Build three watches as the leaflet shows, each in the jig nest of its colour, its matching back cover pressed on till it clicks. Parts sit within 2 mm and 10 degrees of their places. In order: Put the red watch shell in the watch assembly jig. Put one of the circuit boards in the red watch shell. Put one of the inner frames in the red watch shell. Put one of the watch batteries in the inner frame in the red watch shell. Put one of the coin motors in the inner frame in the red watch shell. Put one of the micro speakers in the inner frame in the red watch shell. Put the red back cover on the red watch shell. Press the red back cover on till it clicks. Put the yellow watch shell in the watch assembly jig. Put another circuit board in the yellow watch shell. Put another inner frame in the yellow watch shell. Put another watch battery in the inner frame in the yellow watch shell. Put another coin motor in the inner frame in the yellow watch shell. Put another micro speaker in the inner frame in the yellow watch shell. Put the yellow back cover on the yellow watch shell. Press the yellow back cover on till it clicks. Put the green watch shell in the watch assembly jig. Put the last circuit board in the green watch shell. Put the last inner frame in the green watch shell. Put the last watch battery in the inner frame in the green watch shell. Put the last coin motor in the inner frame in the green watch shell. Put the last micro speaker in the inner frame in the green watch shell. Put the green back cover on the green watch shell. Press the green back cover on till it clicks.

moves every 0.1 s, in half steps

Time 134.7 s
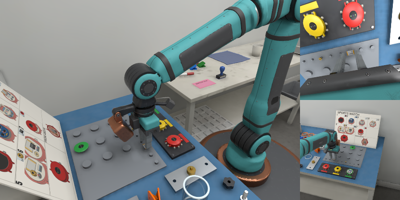C532 R493617370500600500548500412030

R501520498
R502512501500500500500
R502506501
R502502501
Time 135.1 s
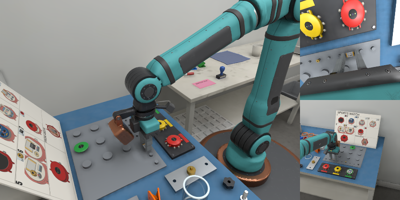C532 R494620370500600500548500412030

hold
hold
hold
R502498501500500500491
hold
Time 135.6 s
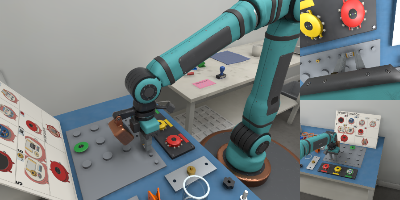C532 R493620370500600500548500412023

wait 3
R502498501500500500497
hold
hold
R502488501
R501476503
R501458519
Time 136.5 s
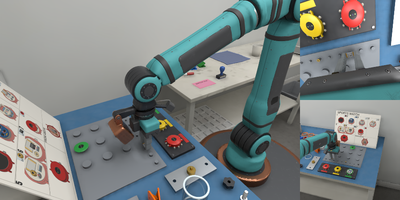C532 R493619370500600500548500412023

R500448541
R499454577
R498468608
R498484629
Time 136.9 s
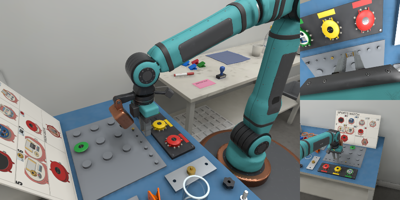C532 R493612381500600500548500412023

R497492640
R500496643
R500498643
R500504634502502501500
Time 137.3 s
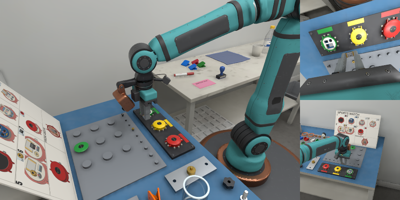C532 R493612403500600499548500412023

R501510621
R499520590
R500528559
R500528530
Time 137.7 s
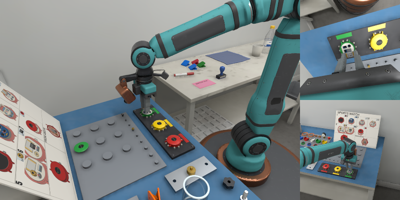C532 R492615417500600500547500412023

R501524514
R502516505
R502510501
hold
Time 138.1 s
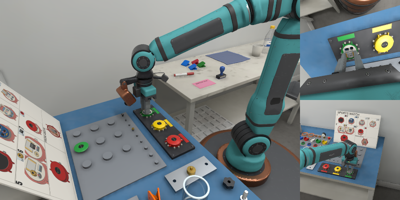C532 R492618418500600500547500412023

hold
hold
hold
R502498501500500500508
hold
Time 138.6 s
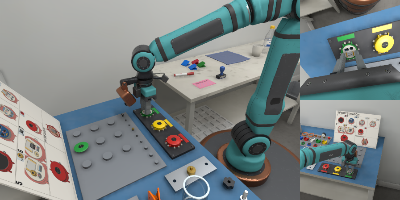C532 R492618418500600500547500412031

hold
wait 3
R501488498500500500490
R499478493
R489470474
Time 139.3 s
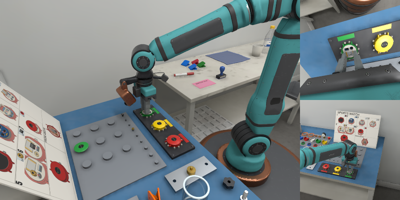C532 R492617418500600500547500412021

R478466452
R464474422500498500500
R455484401
R451498392
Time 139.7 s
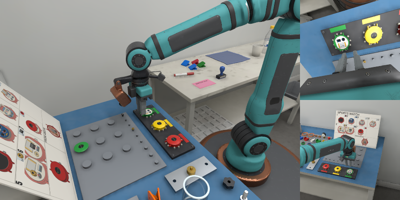C532 R488613408500600501547501412021

R453510397
R465522422
R477530449
R491532475
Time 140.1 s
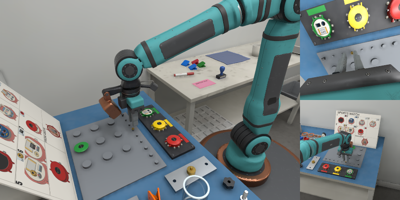C532 R481616395500600501548501412021

R499528490
R499520497
R500512500
R500506500
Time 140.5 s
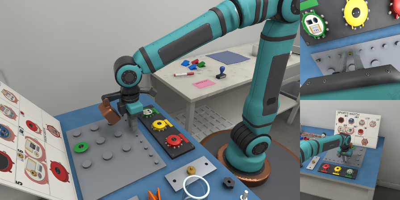C532 R481620393500600500548500412021

hold
hold
hold
R502498501500500500487
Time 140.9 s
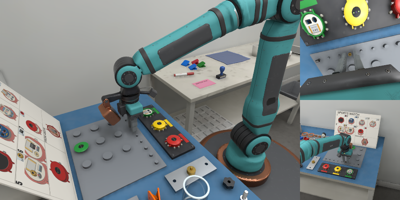C532 R480620393500600500548500412019

hold
hold
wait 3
R502486501
R504476505
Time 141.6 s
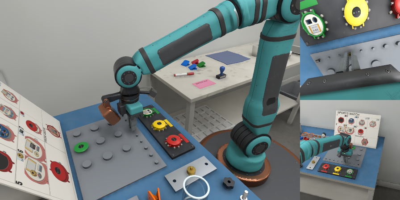C532 R480620393500600500548500412009

R516460520
R532452542
R551458573
R566472597
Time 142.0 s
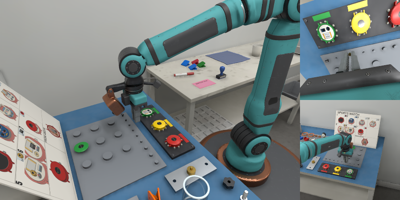C532 R485614400500600500548500412009

R572490607
R569502603
R556514581
R540522556
